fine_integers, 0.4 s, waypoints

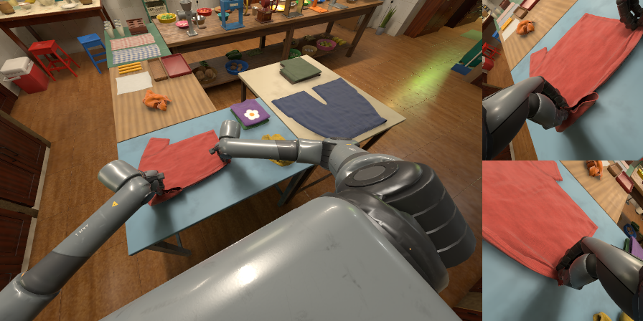R 528 -163 42, -32 -4 -95, 94 13 -32, 0, tips 16 46 120, 24 57 124, 6 57 125, -13 51 121. L 477 137 95, -29 3 -96, -95 13 29, 0, tips 16 -44 121, 24 -57 125, 6 -55 124, -13 -50 121. Base. Camera 113 -32 688, 49 -25 -83, -46 -89 0
52831,-16281,4196,-19103,-21919,3590,0,1594,4626,12045,2435,5650,12431,560,5690,12454,-1292,5108,12117,47684,13659,9482,19220,-22052,-3239,0,1582,-4415,12149,2434,-5651,12467,560,-5544,12397,-1285,-5026,12112,0,0,0

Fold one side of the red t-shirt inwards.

53271,-16255,4496,-18480,-21197,4799,0,2076,6885,10852,2337,3871,11635,560,4639,11942,-1304,5134,12118,51766,13679,10528,19027,-21121,-4199,0,2091,-6984,10822,2237,-3770,11633,560,-4659,11965,-1293,-5016,12113,7,0,-5
